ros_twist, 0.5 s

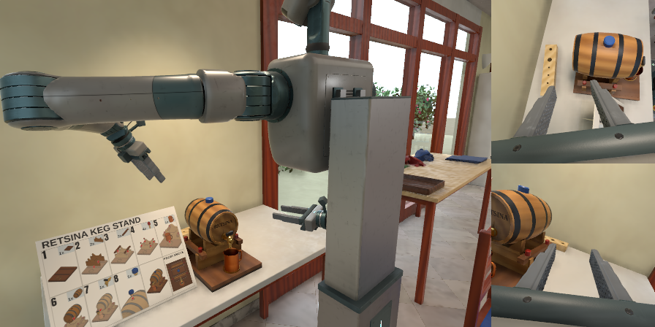R 290 -91 196, 96 27 -7, 27 -95 13, 59. L 526 325 376, 15 -55 -82, -97 -26 0, 60. Base. Camera -463 671 636, 77 -60 -21, -62 -78 -3

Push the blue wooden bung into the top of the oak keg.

right_twist: {linear: {x: 0.000, y: 0.001, z: 0.000}, angular: {x: 0.00, y: 0.00, z: 0.00}}
right_gripper: {position: 0.059}
left_twist: {linear: {x: 0.002, y: 0.006, z: 0.002}, angular: {x: 0.00, y: 0.00, z: 0.00}}
left_gripper: {position: 0.060}
cmd_vel: {linear: {x: 0.000, y: 0.000}, angular: {z: 0.000}}
